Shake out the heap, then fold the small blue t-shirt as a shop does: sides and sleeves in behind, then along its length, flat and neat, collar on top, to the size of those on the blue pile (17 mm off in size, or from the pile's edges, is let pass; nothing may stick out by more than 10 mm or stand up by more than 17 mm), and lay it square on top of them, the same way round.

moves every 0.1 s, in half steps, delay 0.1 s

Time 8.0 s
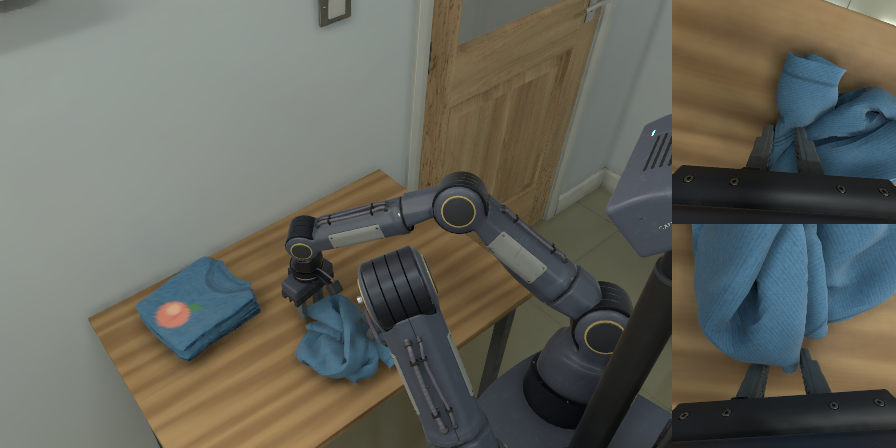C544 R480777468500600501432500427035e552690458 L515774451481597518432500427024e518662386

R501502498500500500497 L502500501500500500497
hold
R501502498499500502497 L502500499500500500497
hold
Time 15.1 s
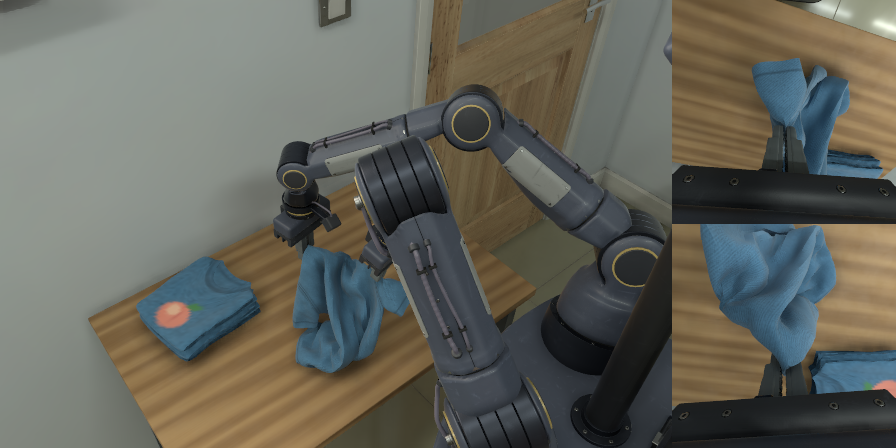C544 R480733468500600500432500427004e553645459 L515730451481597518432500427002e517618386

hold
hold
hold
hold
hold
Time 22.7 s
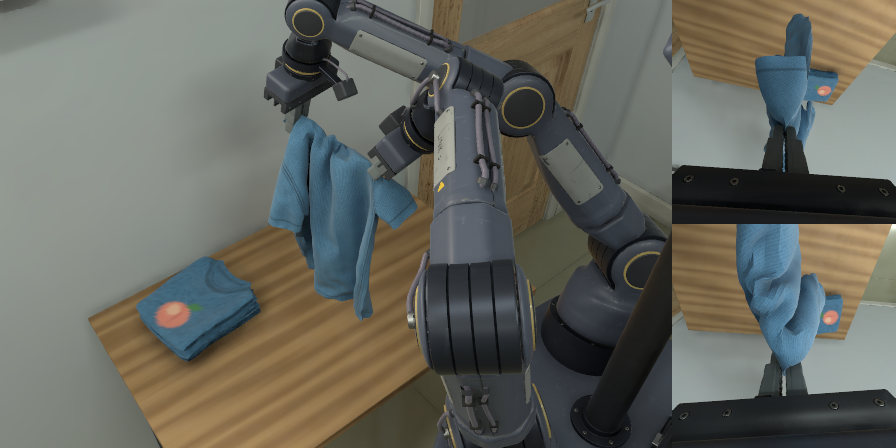C544 R482650463481597518432500427004e566623444 L515650433458582540431500427002e528608333

R551494533 L563496521
R567474558 L573476551
R580456580 L583456577
R562464563 L562466563
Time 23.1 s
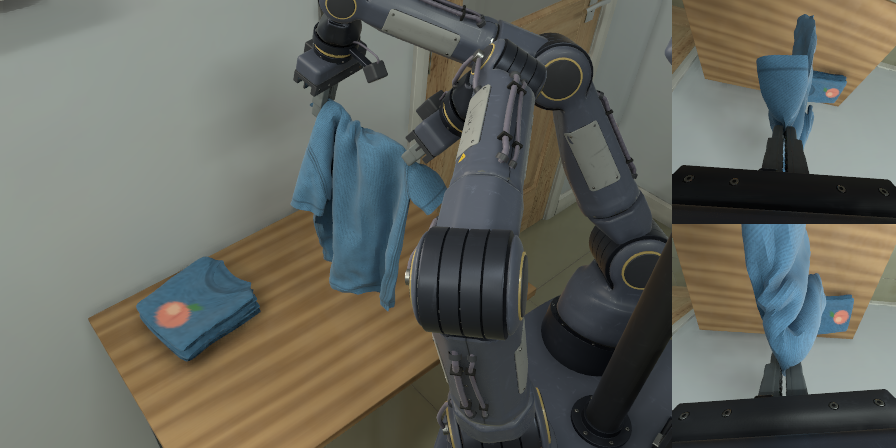C544 R495645474481597517432499427004e579617449 L530645443458582539431500427002e528606347

R517494513 L517494515500500500500
R447544438 L446542440
R394586380 L394584382
R404580391 L404578391
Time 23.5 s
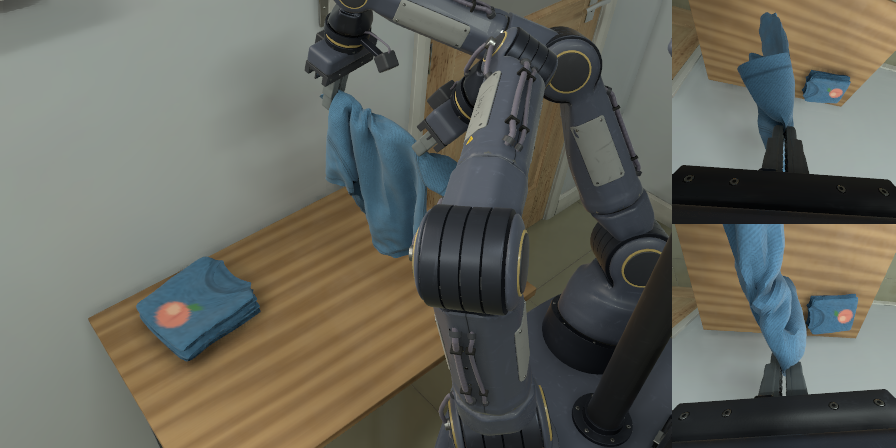C544 R488653466481597517432500427004e573619446 L522653435458582539431500427002e528607336

R458534449 L459536447
R535468539 L537472537
R599418608 L599420606
R609410615 L609414615
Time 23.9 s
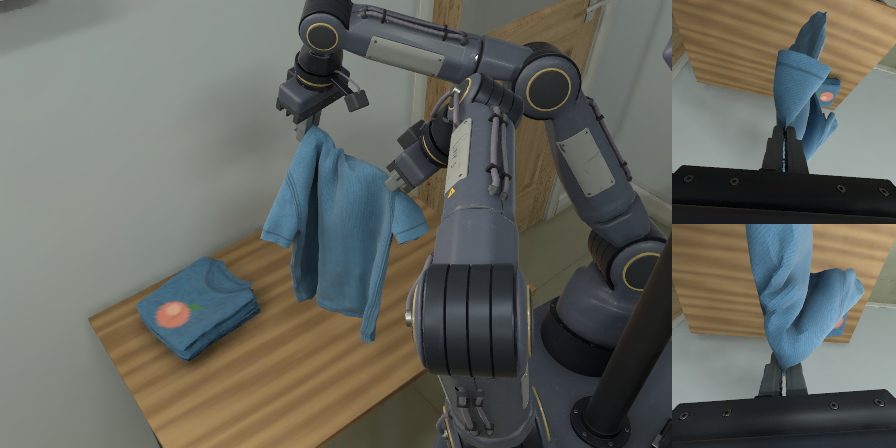C544 R487653465481597518432500427004e571620445 L521653434459582539431500427002e528608332

R564450561 L564452561
R490506483 L492504485
R419562409 L421558412
R391590377 L392586381
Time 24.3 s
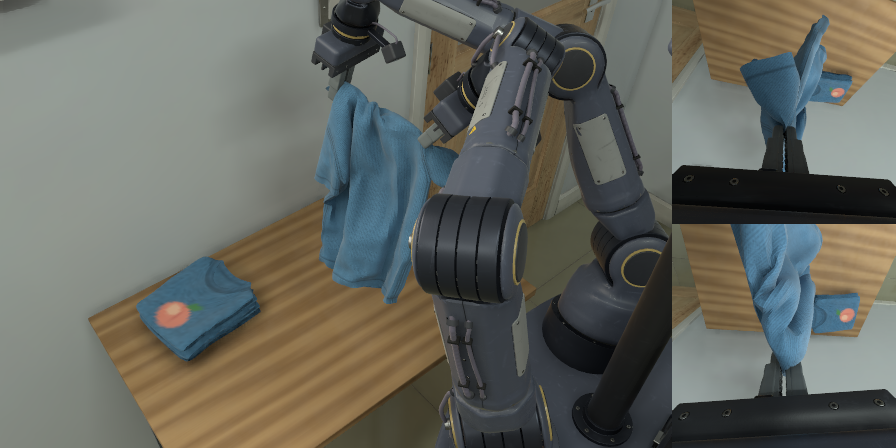C544 R495647474481597517432499427004e580616450 L529647443458582539431500427002e528606349

R426564413 L426562413
R490510485 L492512483
R564446569 L566450568
R612408620 L612408620
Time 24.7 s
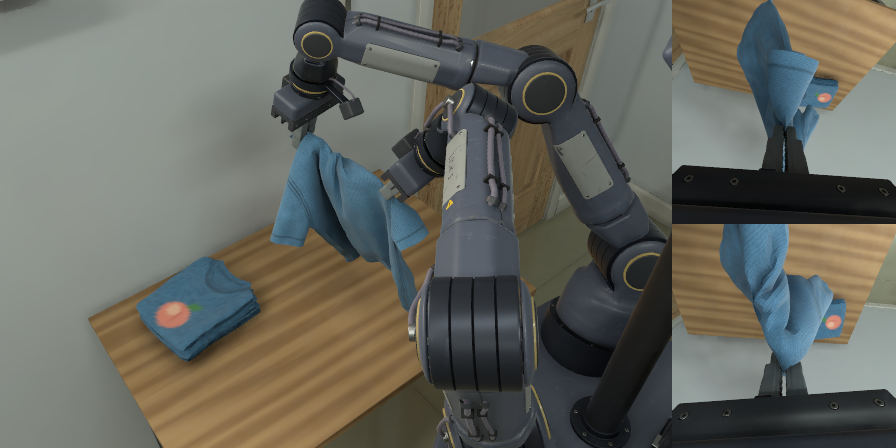C544 R487654465481597518432500427004e573619446 L521653434459582540431501427002e528608335

R594424596 L594426596
hold
R471514463 L472512465
R427540418 L429538420
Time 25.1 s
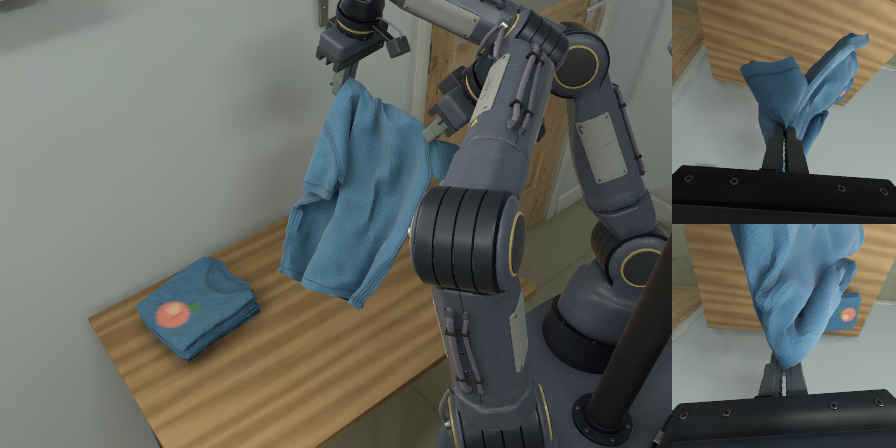C544 R497645476480597517432499427004e579616449 L531646444458582539432499427002e528606348

R435536426e450522480 L439534429
R474516468 L474516466
R504500501
hold
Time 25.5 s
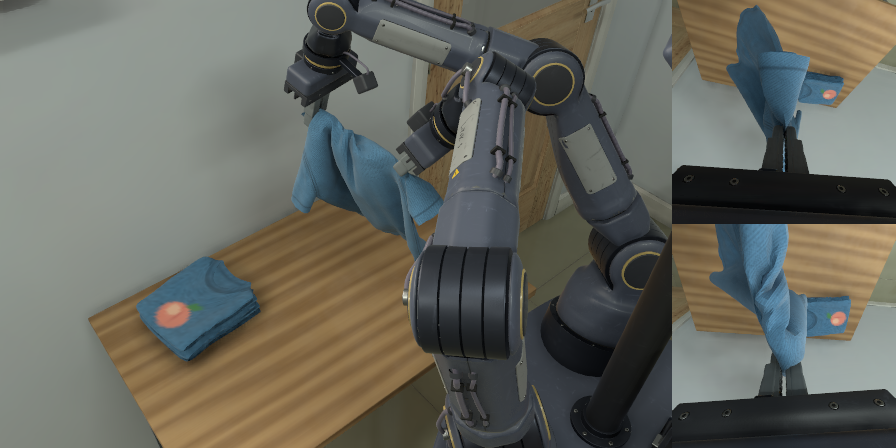C544 R488650466481597518432500427004e573619447 L522650435459582539431500427002e527607336

hold
hold
L502498499
hold
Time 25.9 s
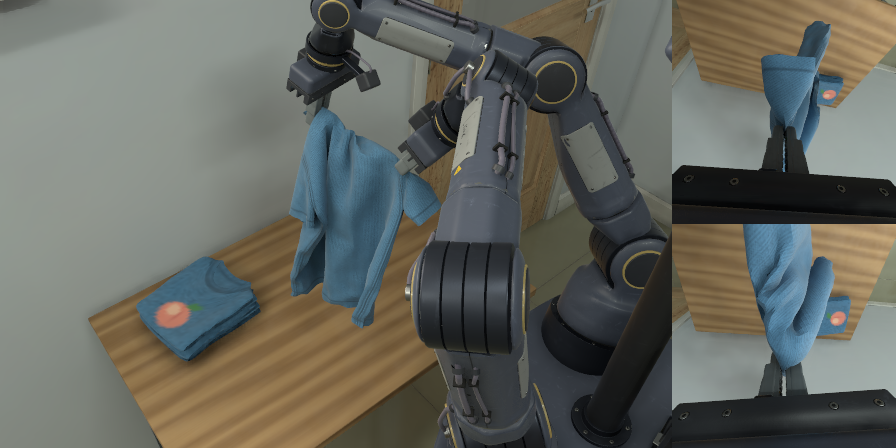C544 R488650466481597517432500427004e573619447 L522650435458582539431500427002e527607337

hold
hold
hold
hold
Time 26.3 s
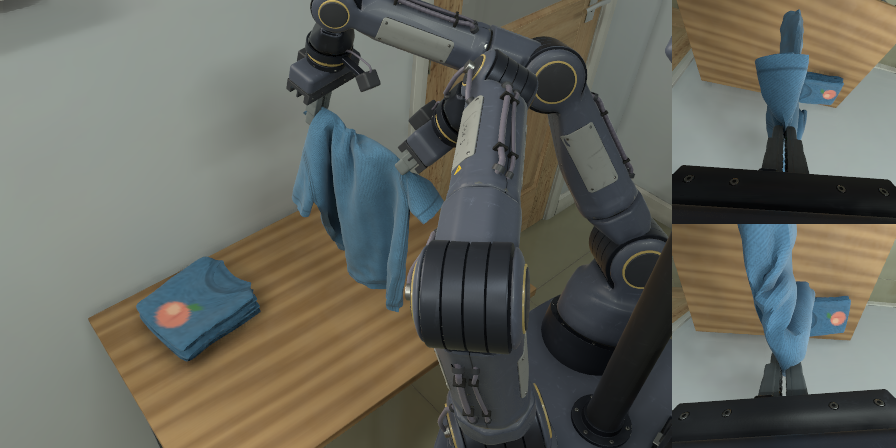C544 R488650466481597517432500427004e573619447 L522650435458582539431500427002e527607337

hold
hold
hold
hold
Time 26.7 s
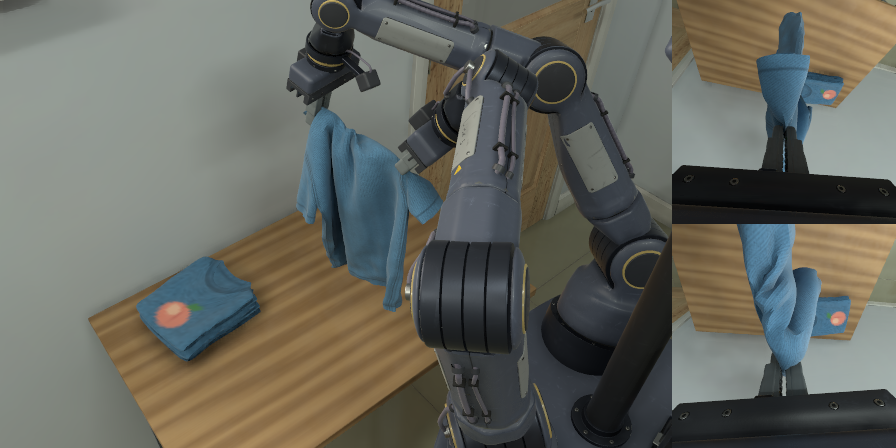C544 R488650466481597517432500427004e573619447 L522650435458582539431500427002e527607337

hold
hold
hold
hold
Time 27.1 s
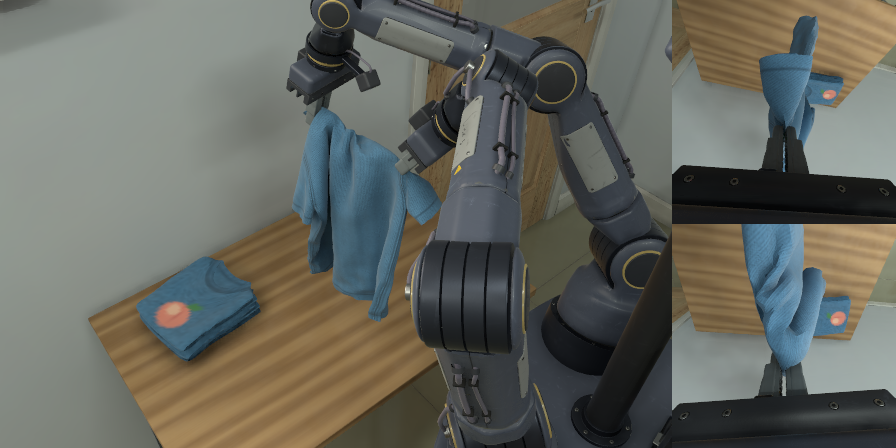C544 R488650466481597517432500427004e573619447 L522650435458582539431500427002e527607337

hold
hold
hold
hold
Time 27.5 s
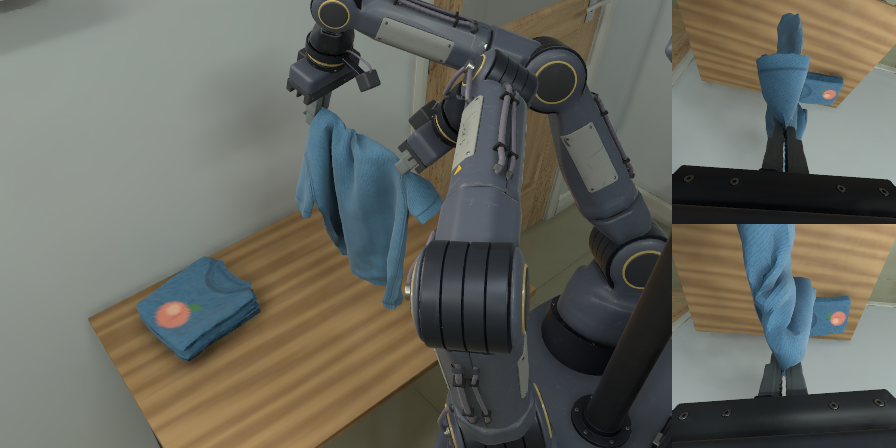C544 R488650466481597517432500427004e573619447 L522650435458582539431500427002e527607337

hold
hold
hold
hold
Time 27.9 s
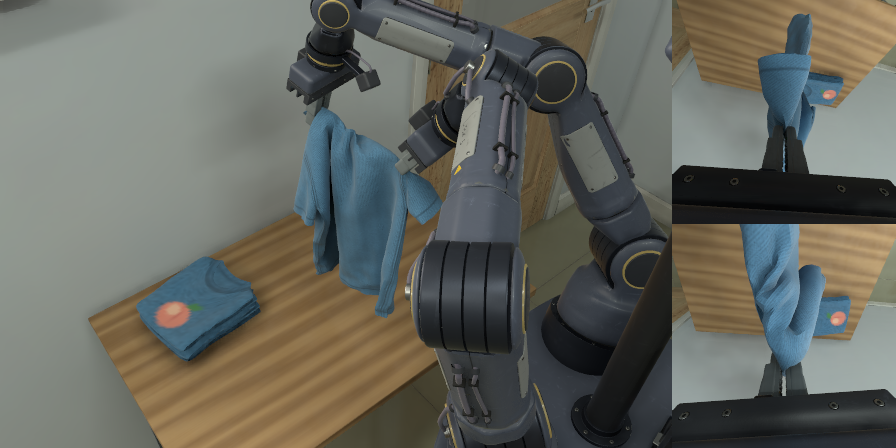C544 R488650466481597517432500427004e573619447 L522650435458582539431500427002e527607337

hold
hold
hold
hold
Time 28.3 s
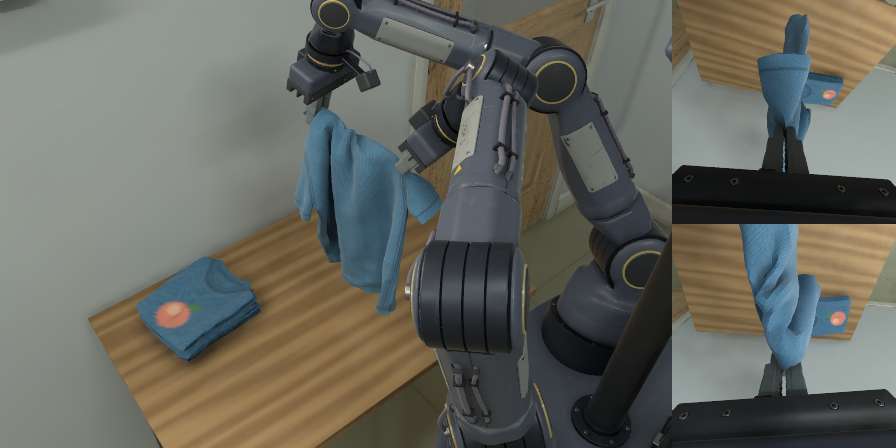C544 R488650466481597517432500427004e573619447 L522650435458582539431500427002e527607337

hold
hold
hold
hold
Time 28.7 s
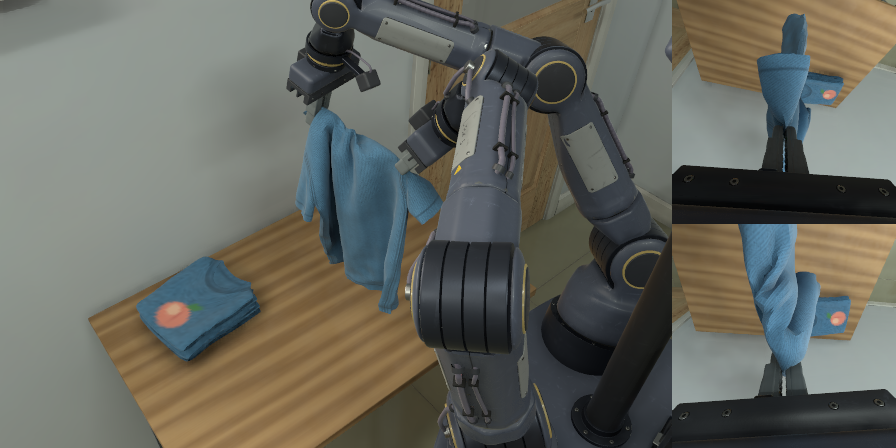C544 R488650466481597517432500427004e573619447 L522650435458582539431500427002e527607337

hold
hold
hold
hold
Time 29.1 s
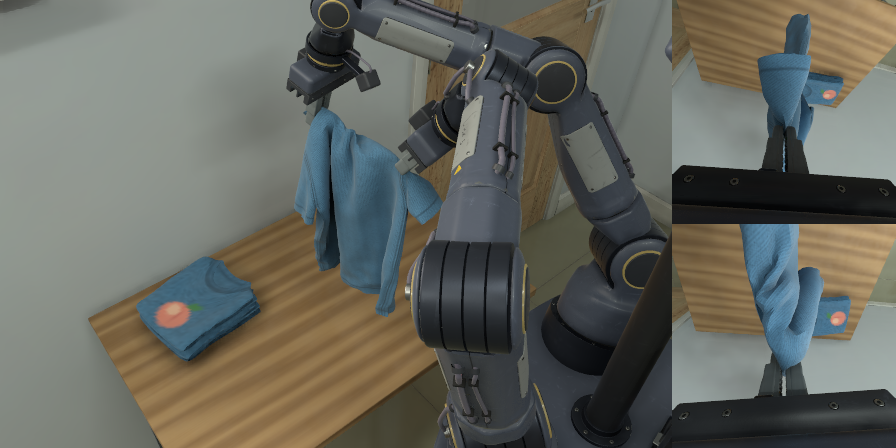C544 R488650466481597517432500427004e573619447 L522650435458582539431500427002e527607337

hold
hold
hold
hold
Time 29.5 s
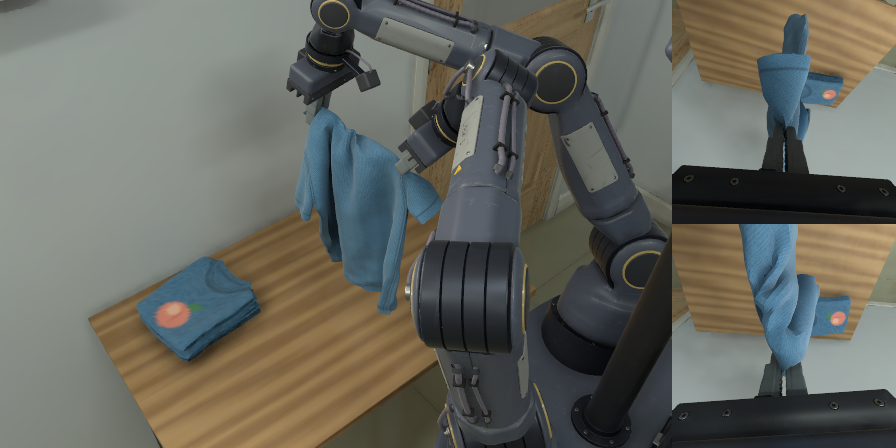C544 R488650466481597517432500427004e573619447 L522650435458582539431500427002e527607337

hold
hold
hold
hold
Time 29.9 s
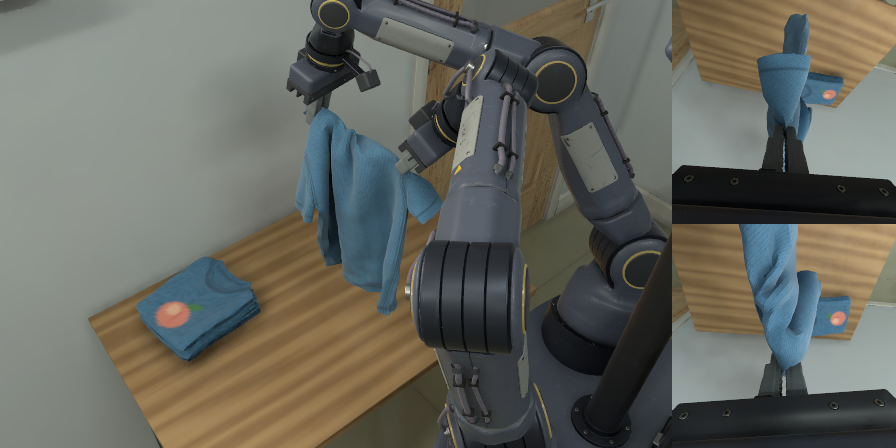C544 R488650466481597517432500427004e573619447 L522650435458582539431500427002e527607337

hold
hold
hold
hold
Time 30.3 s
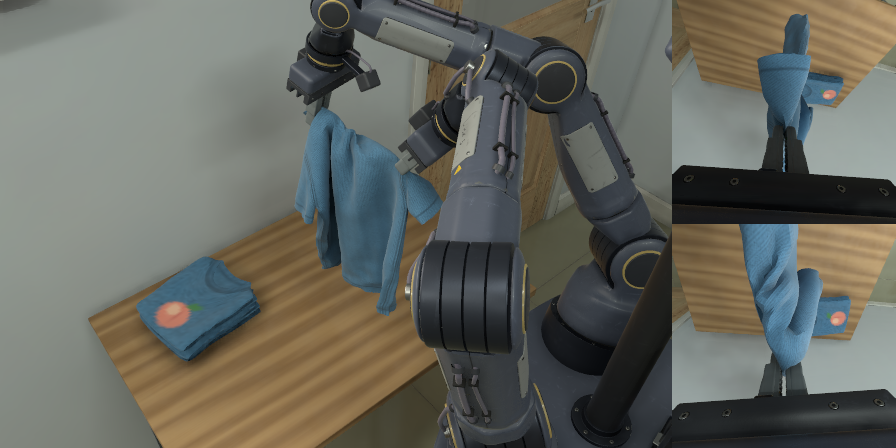C544 R488650466481597517432500427004e573619447 L522650435458582539431500427002e527607337

hold
hold
hold
hold
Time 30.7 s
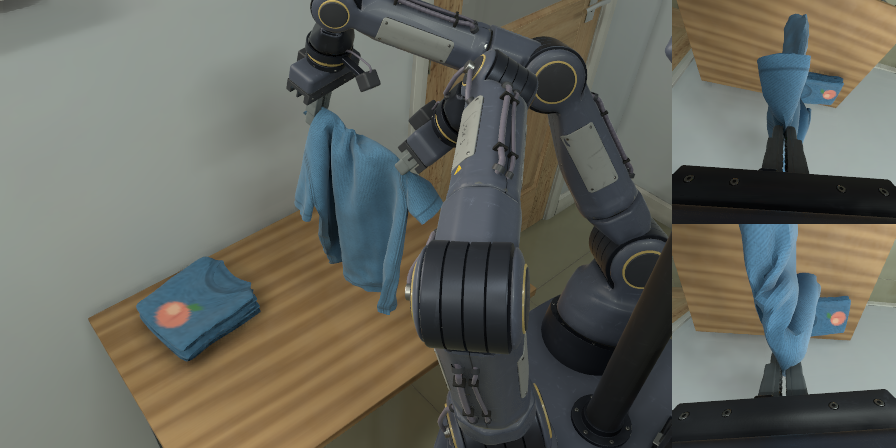C544 R488650466481597517432500427004e573619447 L522650435458582539431500427002e527607337

R499498496499500502500 L499498496499500502500
R480500476494500507500 L482500476494500507500
R461504454491500512500 L461504454489500511500
R449506443489502516500 L449506443486500513500
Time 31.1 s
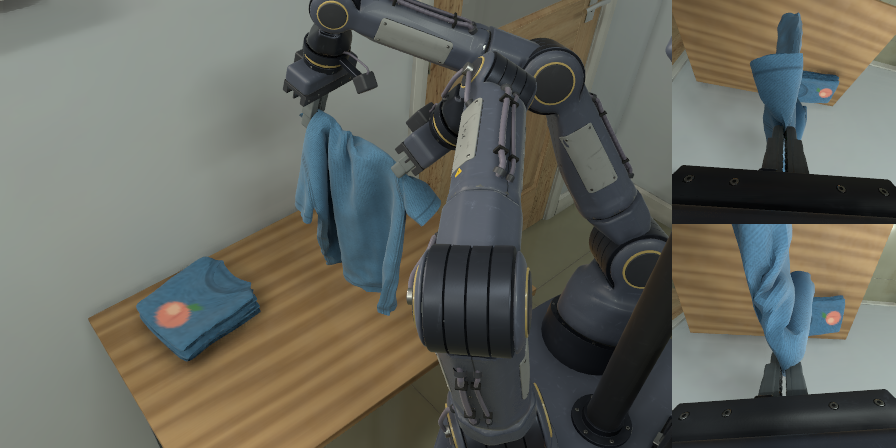C544 R485650463478596515432496427004e572619446 L520651432456582537431496427002e527607335

R448506440489502518500 L448506440486500513500
R451504443487500517500 L451504443486500513500
R451504443487500517500 L449504443484498514500
R451504445487500517500 L451504443484498514500
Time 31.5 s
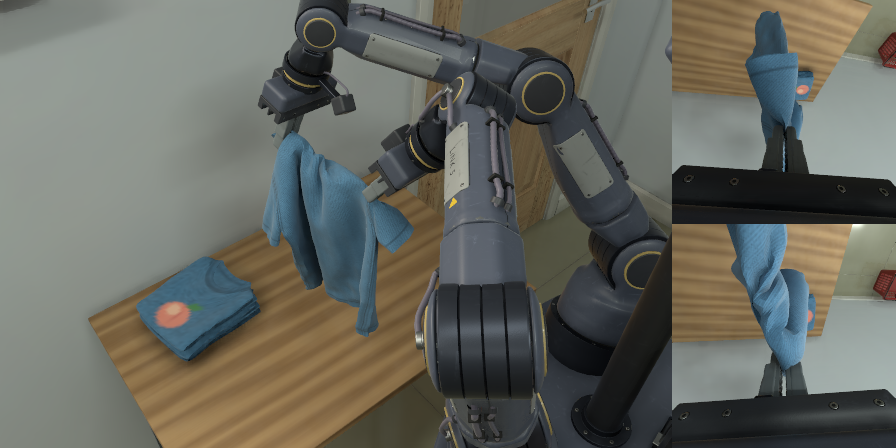C544 R473652450466594506432480429004e567622443 L507652418447580527433480429002e529610325

R449504444489500518500 L451504443486500515500
R449504443488500520500 L451504443486500515500
R450502441486502519500 L451504443486500515500
R451502443487502517500 L451504443486500515500
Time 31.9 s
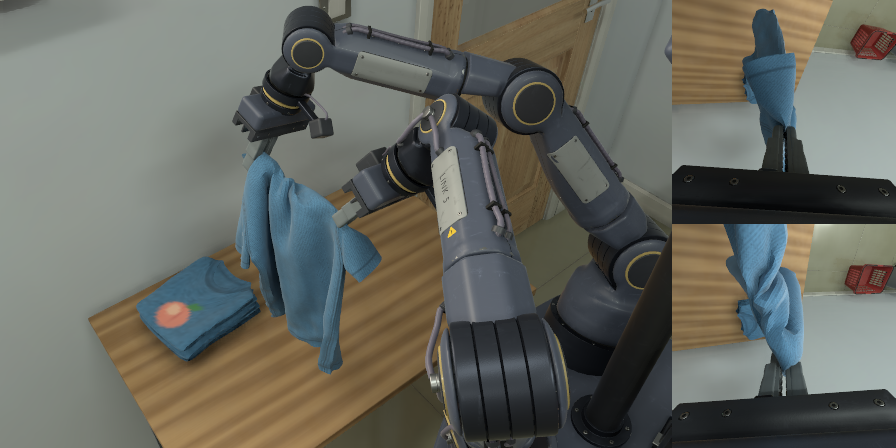C544 R463653439456590499435468431004e564624441 L497653408440578520435468431002e531612319

R454504448489500516500 L453504446486500515500
R470512465492500512500 L469512462489498509500
R488520484494500507500 L488520484495498505500
R497524495495500505500 L497524495497500503500
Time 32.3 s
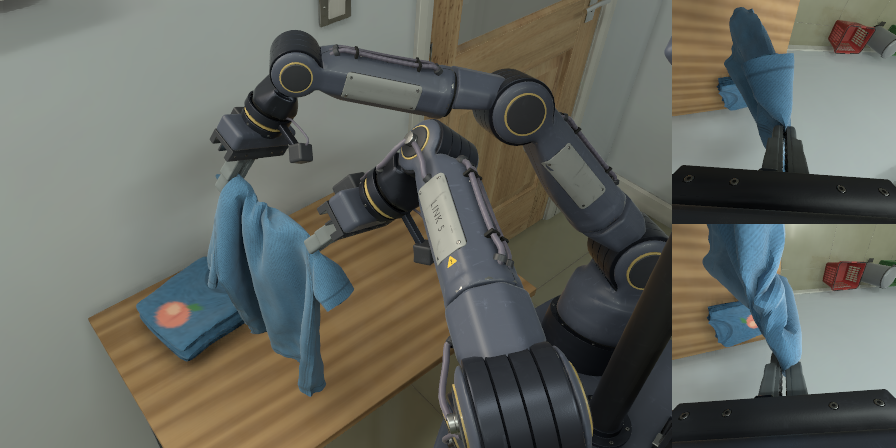C544 R454656430447585493438457434004e561626438 L488656399434574513438457434002e534614313

R499524496 L499524496497500503500
R498524493497500503500 L498524491497500503500
R498522493 L498524493
R498524493497500503500 L498526493498500501500e494502498
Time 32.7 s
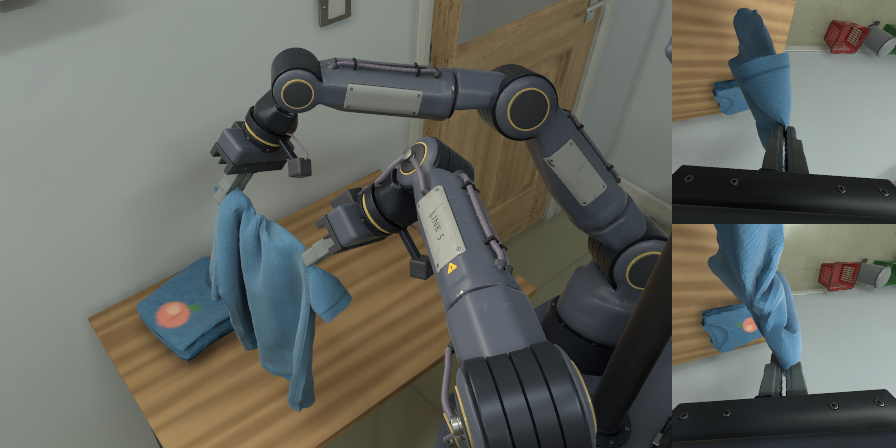C544 R453662429446584492439454435004e562625440 L487662397433573512439455435002e535614313

R500522494 L499524496497500503500
R501514496 L501514496
hold
hold
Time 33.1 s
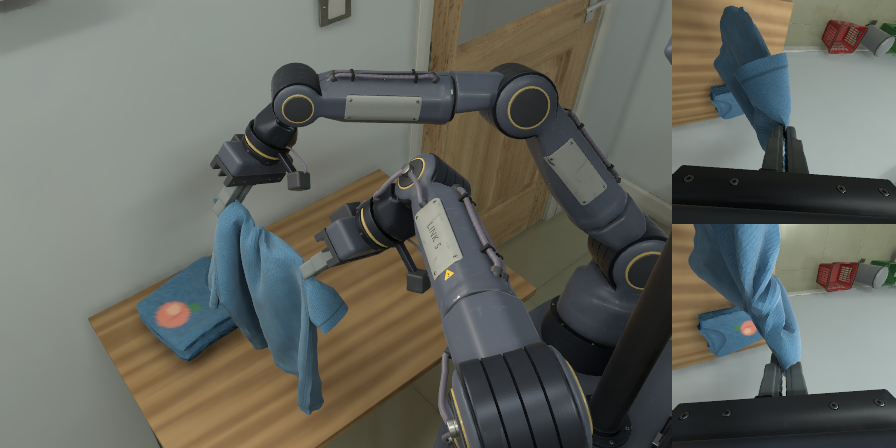C544 R452665428445583491440453436004e562625440 L486665396432572511440453436002e534614313

hold
hold
hold
R504496501
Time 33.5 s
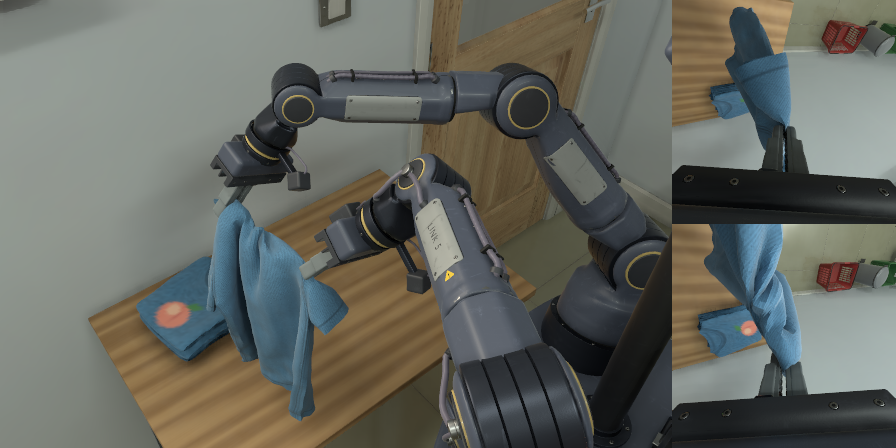C544 R452665428445583491439453436004e562625440 L486665396432572511440453436002e534614313

hold
hold
hold
hold
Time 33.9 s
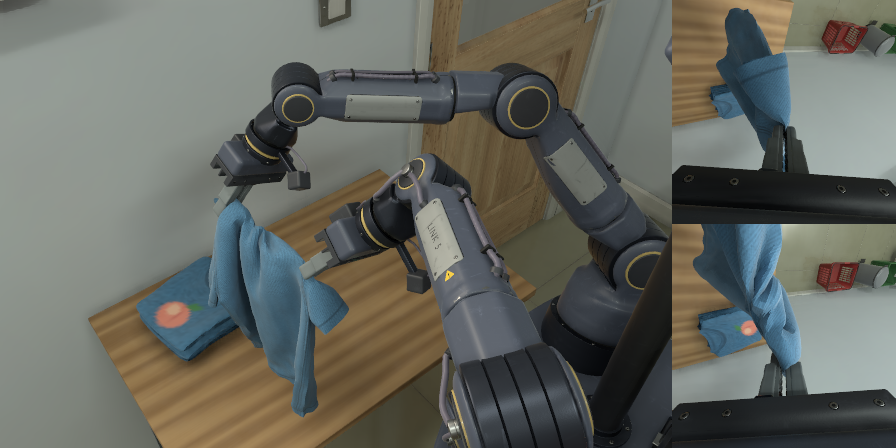C544 R452665428445583491439453436004e562625440 L486665396432572511440453436002e534614313

hold
hold
hold
hold
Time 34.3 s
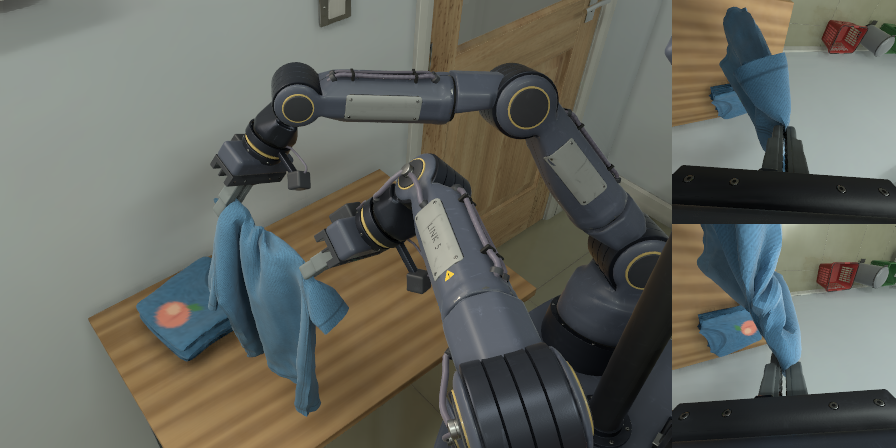C544 R452665428445583491439453436004e562625440 L486665396432572511440453436002e534614313

hold
hold
hold
hold
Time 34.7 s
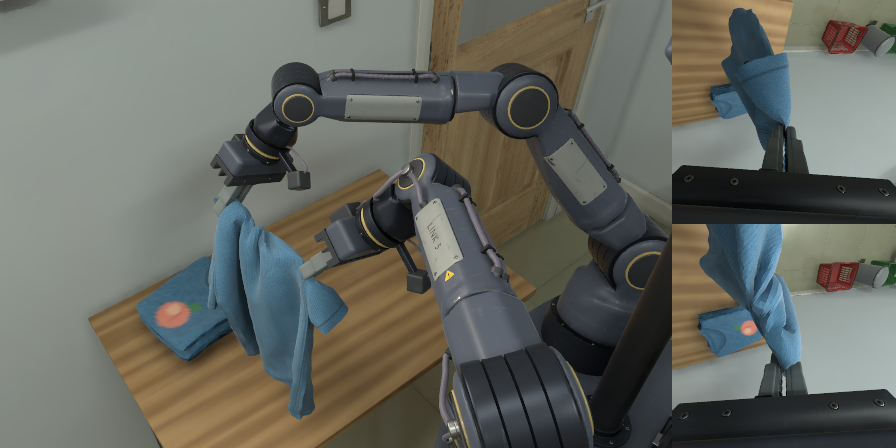C544 R452665428445583491439453436004e562625440 L486665396432572511440453436002e534614313

hold
hold
hold
hold
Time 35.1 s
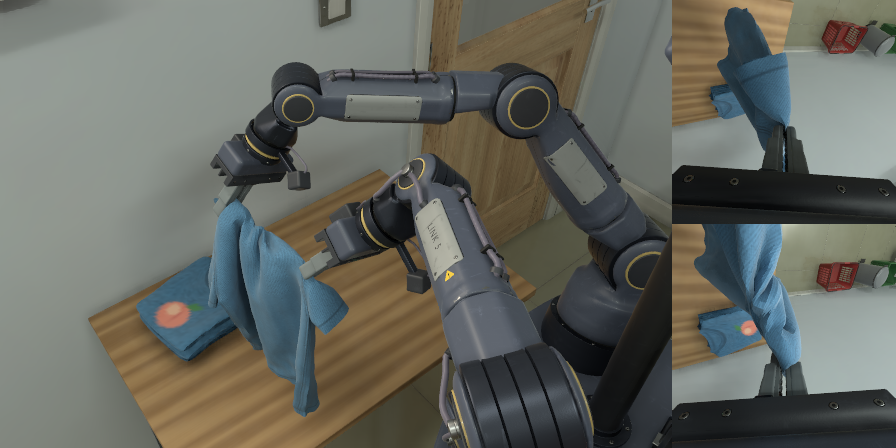C544 R452665428445583491439453436004e562625440 L486665396432572511440453436002e534614313

hold
hold
hold
hold
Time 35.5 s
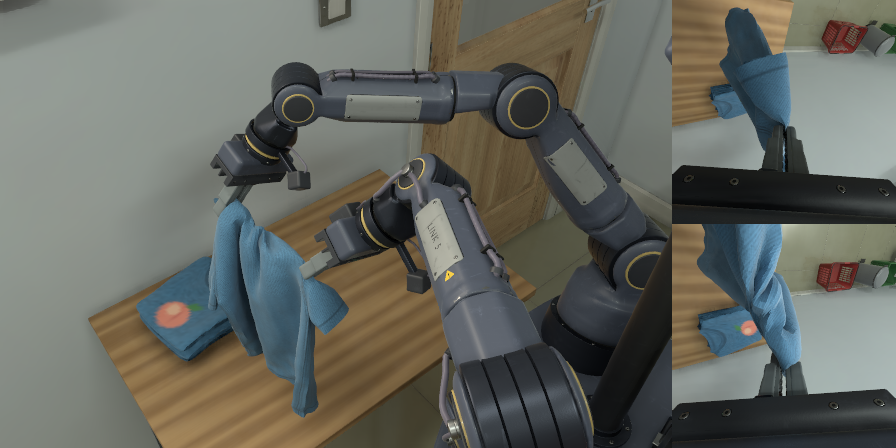C544 R452665428445583491439453436004e562625440 L486665396432572511440453436002e534614313

hold
hold
hold
hold
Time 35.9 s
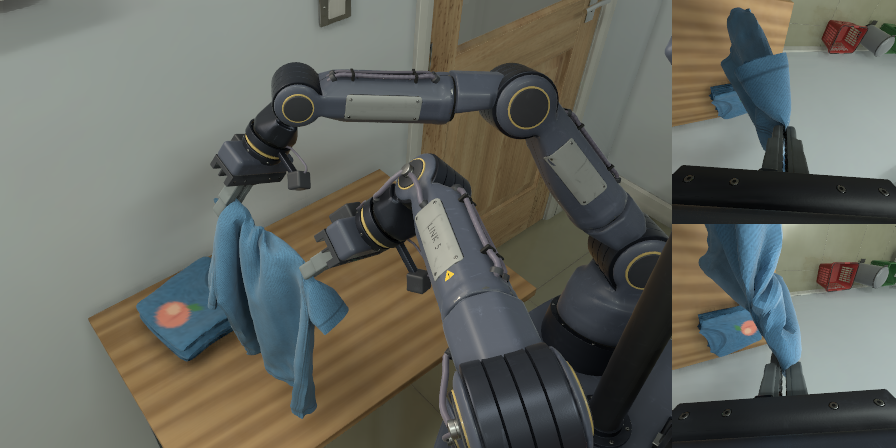C544 R452665428445583491439453436004e562625440 L486665396432572511440453436002e534614313

hold
hold
hold
hold
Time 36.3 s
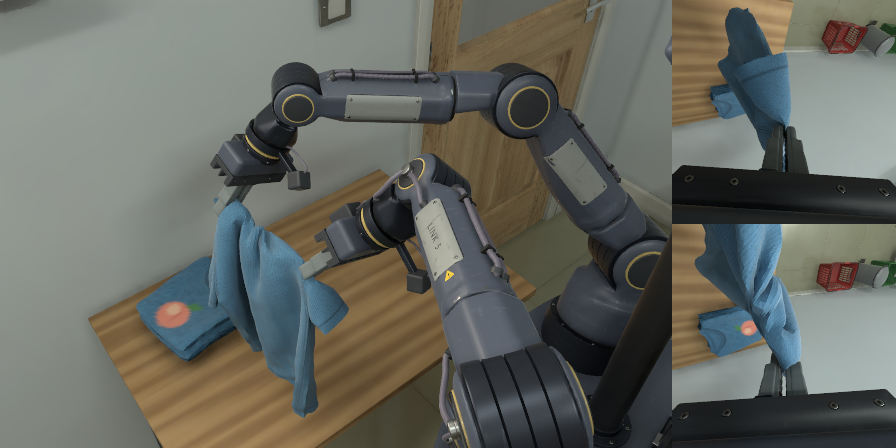C544 R452665428445583491439453436004e562625440 L486665396432572511440453436002e534614313

hold
hold
hold
hold
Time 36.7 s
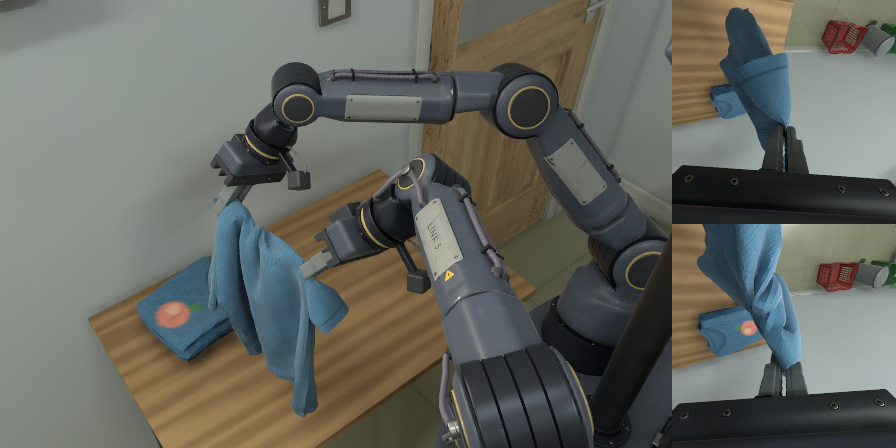C544 R452665428445583491439453436004e562625440 L486665396432572511440453436002e534614313

hold
hold
hold
hold
hold
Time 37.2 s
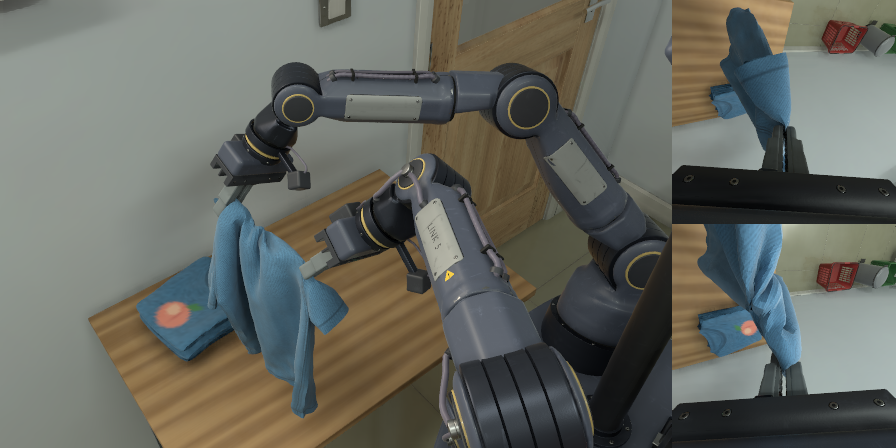C544 R452665428445583491439453436004e562625440 L486665396432572511440453436002e534614313

hold
hold
R509520507498498501500 L509520507498500499500
R515544512496498501500 L513542512496498499500
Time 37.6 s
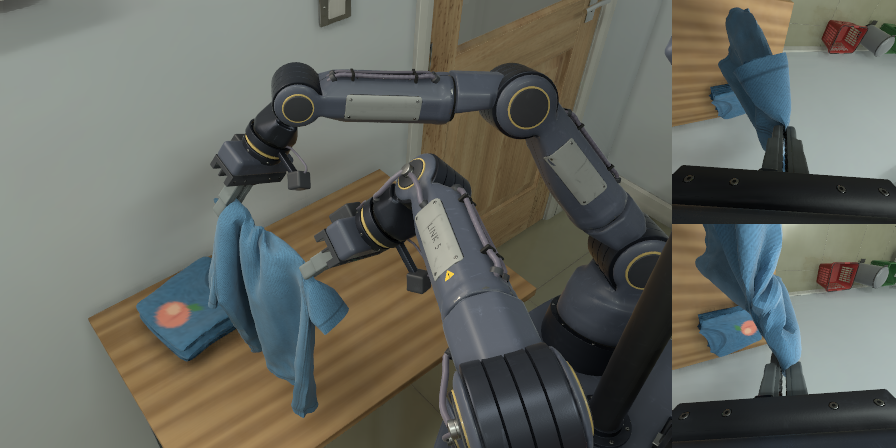C544 R452665428445583491440453436004e563625441 L486666396432572511440453435002e534614313

R518556517494498500500 L516556517494498500500
R517554515494498500500 L519556515494498500500
R517552515494498498500 L519554514494498498500
R519552515494498498500 L519552515494498498500
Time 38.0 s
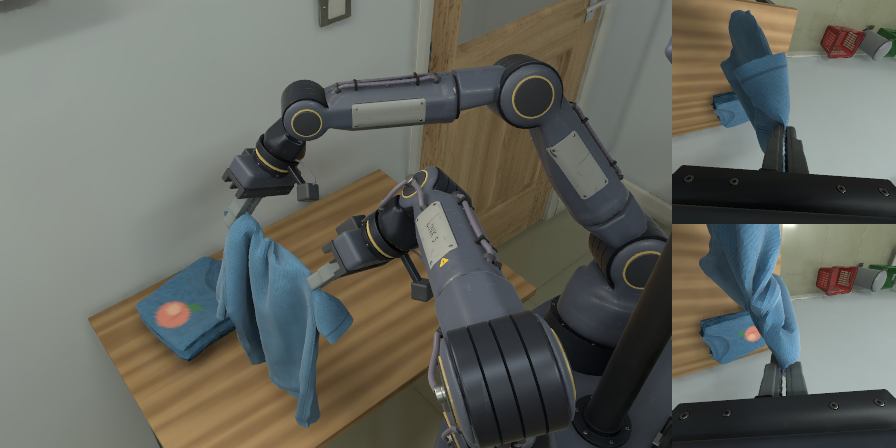C544 R455677431445583487441450437004e566624447 L489677400432573507441451437002e531610322

R525550523494496498500 L525552523496498499500
R532550534 L534552534496498499500
R537548539496498499500 L537550539496498499500
R537550539496498499500 L537550539496498499500
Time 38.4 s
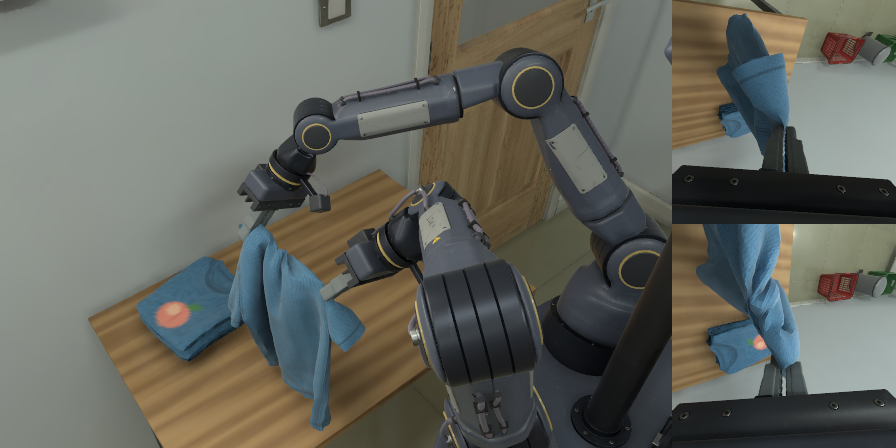C544 R460688437446583483441449437004e569624453 L494689405432574504441449437002e526607337

R537550539496498499500 L537550537497498497500
R537548537496498499500 L537548537497498497500
R537550537496498499500 L537550537
R537552539496498499500 L537552539496498499500
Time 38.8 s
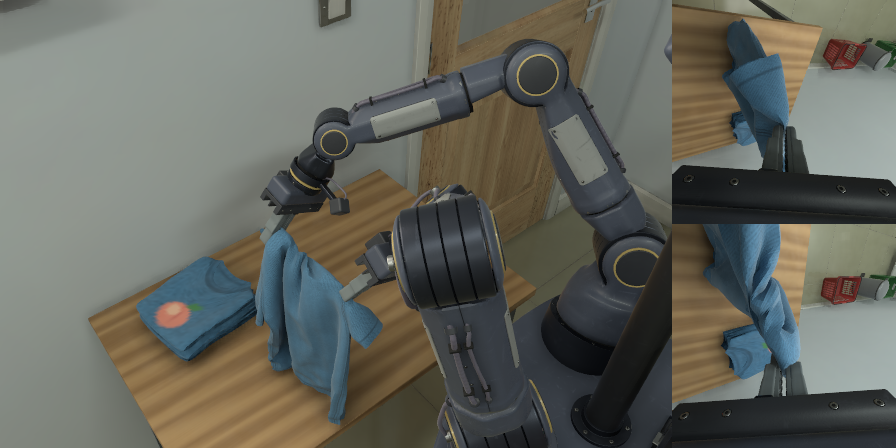C544 R468699445447583480442448438004e573625461 L501699413434575500442448437002e524607357

R537550539496498499500 L537552539496498499500
R537548539496498499500e516522548 L537550537496498499500
R537550539496498499500e516524548 L537550537497498497500
R536550537496498499500 L536550537
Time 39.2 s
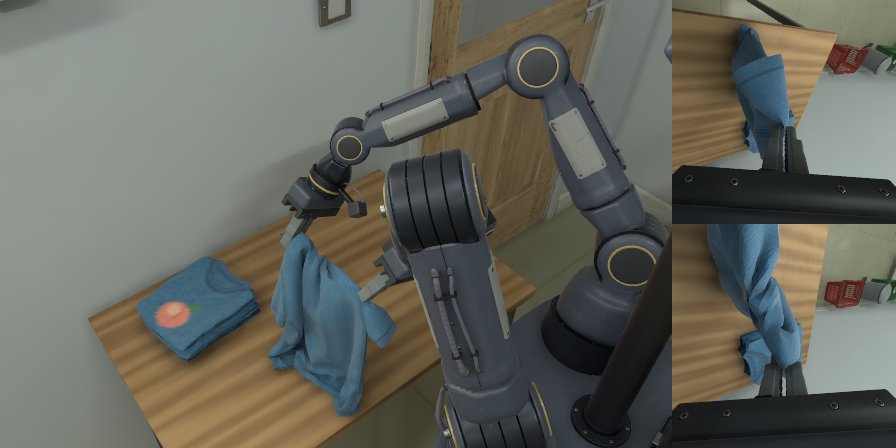C544 R474709453448583477442447438004e576628468 L508709421434575497442447438002e524610372

R534550536496496499500 L536550537496498499500
R536550537496496499500 L536550537496498499500
R535550539496498499500 L535550539497498497500
R534546534497498497500 L532546534
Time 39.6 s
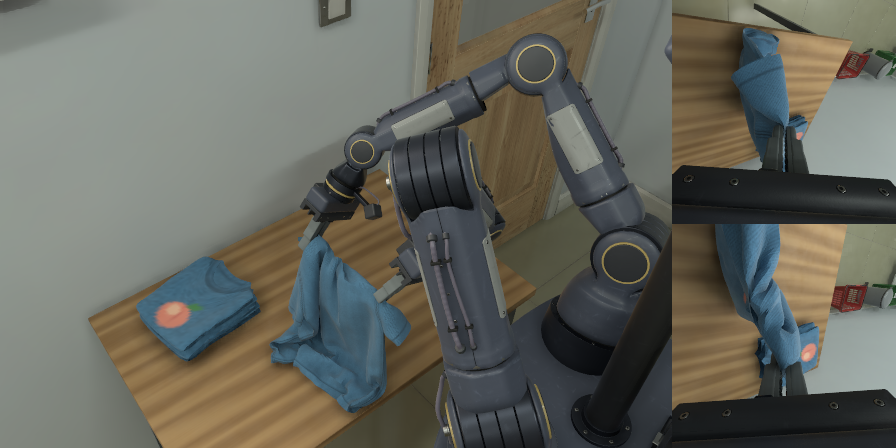C544 R482721462450582473443445439004e580634479 L516721430435576494443446438002e528618394

R521528520 L521528520498500499500
L509510505
L501500496
hold
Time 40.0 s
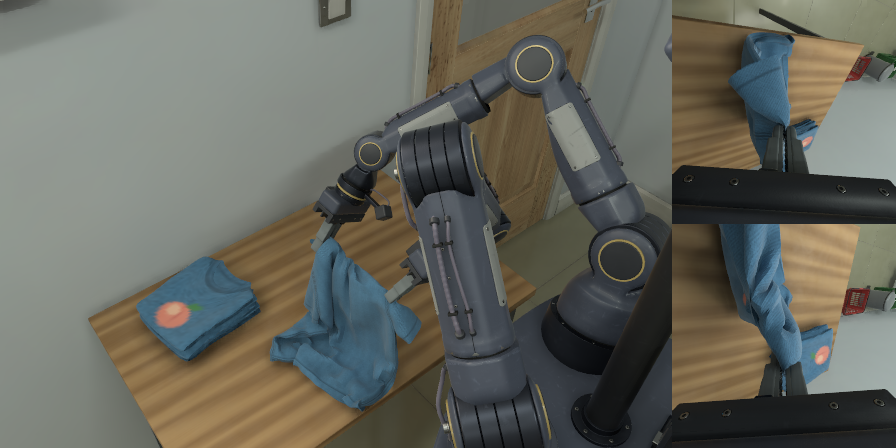C544 R486726466451582472443445439004e581636482 L520727434435576493443445439002e530621399

hold
hold
R499498498 L499498498
hold
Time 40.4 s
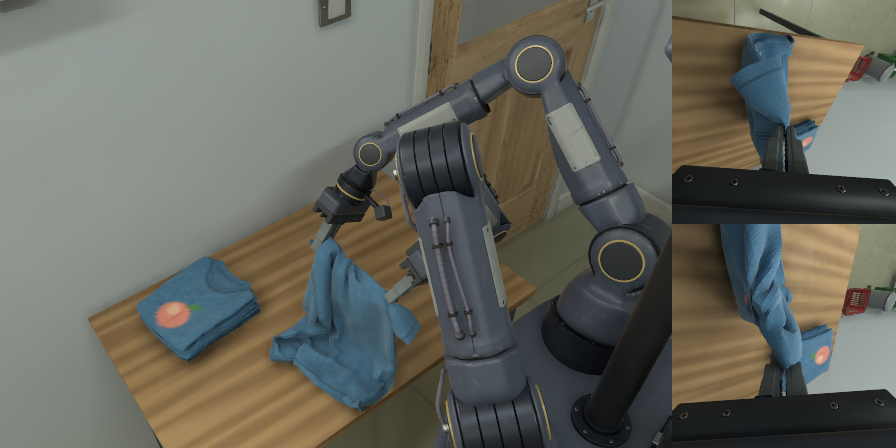C544 R486726466451583472443445439004e581636482 L520727434435576493443445439002e529621399

R499498496
hold
hold
hold
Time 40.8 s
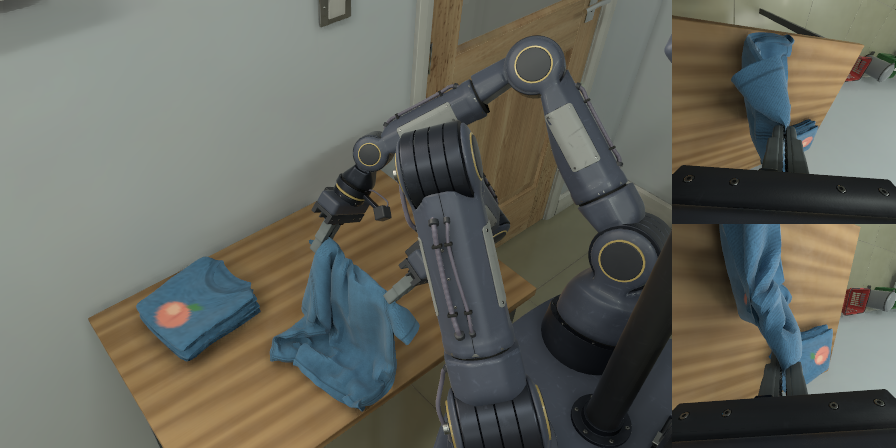C544 R485726466451583472443445439004e581636481 L519726434435576493443445439002e529621399

hold
hold
hold
hold
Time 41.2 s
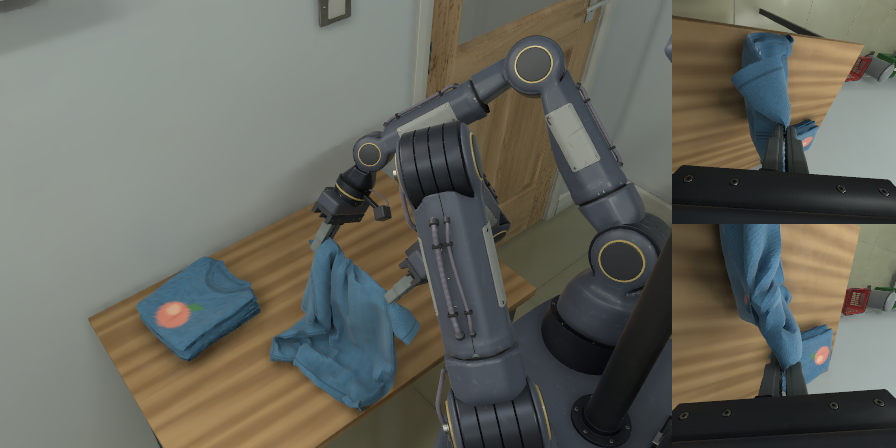C544 R485726466451583472443445439004e581636481 L519726434435576493443445439002e529621399

hold
hold
hold
hold
hold
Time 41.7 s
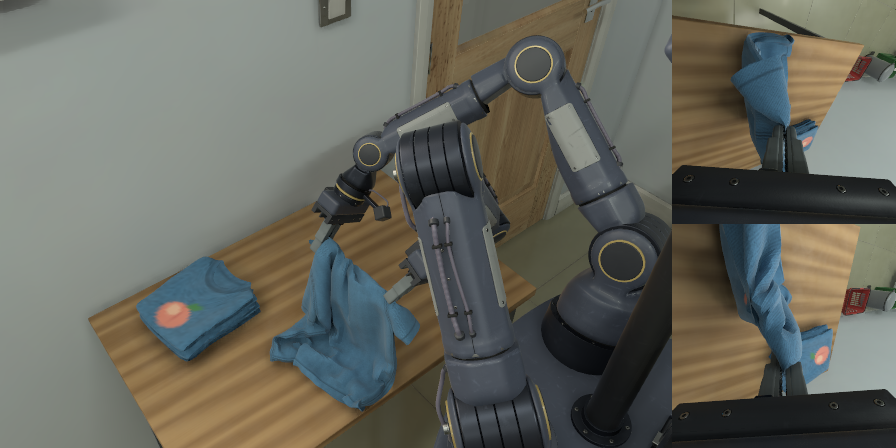C544 R485726466451583472443445439004e581636481 L519726434435576493443445439002e529621399

hold
R517520515498498499500 L517520515499498498500
R534542534494496498500 L533542532495496496500
R544554545492496498500 L542554543495496496500
R544554545493496496500 L544554545495496496500
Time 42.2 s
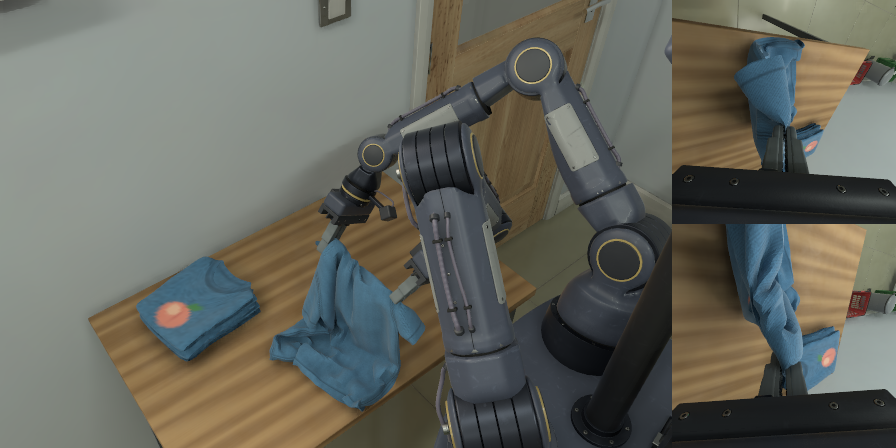C544 R491734472452582469443444440004e584642488 L525734440437577489443445439002e532627408

R541552540495496496500 L543552541495496496500
R541552540495496496500 L541552540495496496500
R541552540495496496500 L541552540495496496500
R541552540495496495500 L541552540495496495500
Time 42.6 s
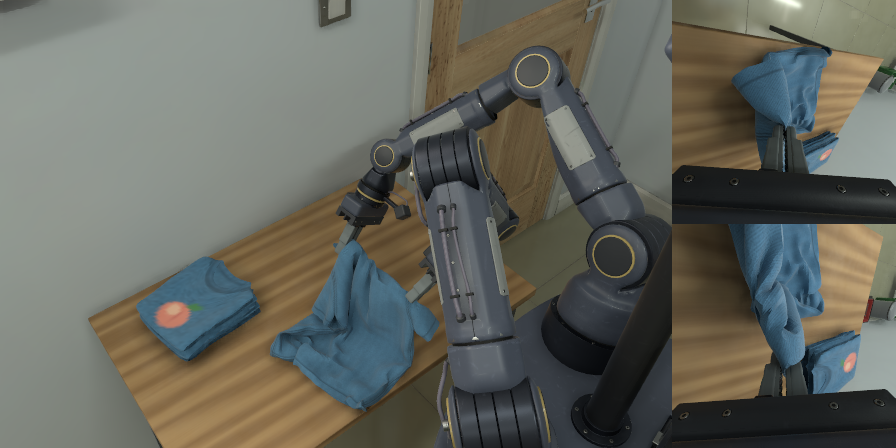C544 R498743480455582464444443440004e588648494 L532744448439578484444444440002e537636417

R541552540495496495500 L539552540495496495500
R540552542495496496500 L541552540495496496500
R540552542495496496500 L541552540497496497500
R539548540495496496500 L539548540497498497500e522570533
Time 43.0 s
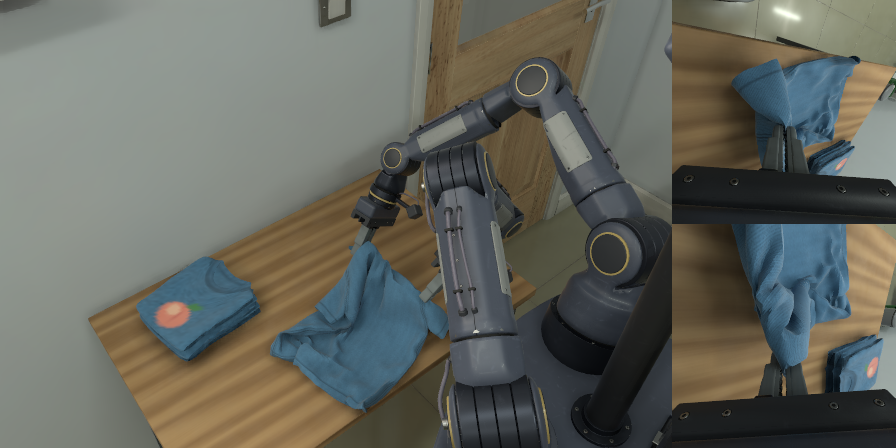C544 R508756490459582459444442441004e593660501 L542756458442579478444443440002e545653428

R533540530 L531542531499498498500
R525534523 L523536523
R520530518 L520530518
R519530520 L520530518
